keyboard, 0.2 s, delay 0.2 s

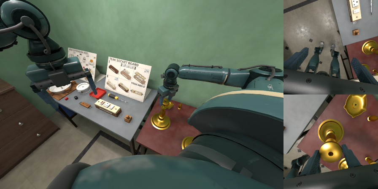R 147 444 415, 0 100 0, 88 0 47, 56. L -222 230 234, 0 100 0, 84 0 54, 110. Base. Camera 672, 0 68 73, 100 0 0

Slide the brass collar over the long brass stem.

R> f4 x13
